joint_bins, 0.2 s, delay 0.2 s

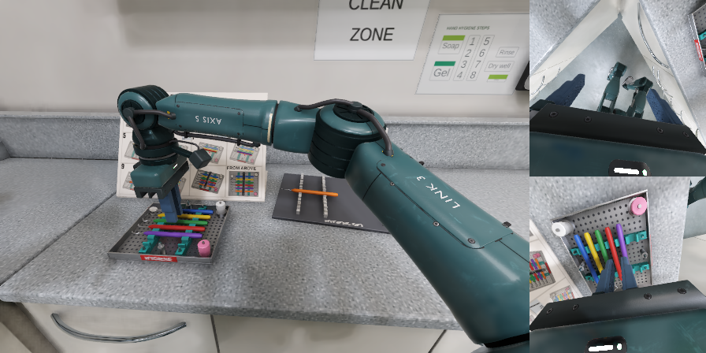R joints 107 3 -93 65 -75 95 -4, 510 27 949, 2 0 -100, -91 40 -2, 13. L joints 154 60 -116 122 -49 100 -104, 299 246 1045, 1 0 -100, 30 -96 0, 110. Torso joints 262. Base. Head -19 28. Camera 115 -30 1219, 83 -29 -47, -33 -94 0

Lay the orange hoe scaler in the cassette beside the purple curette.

133 158 125 152 117 127 125 55 128 128 128 128 128 128 128 255 128 128 128 128 128 128
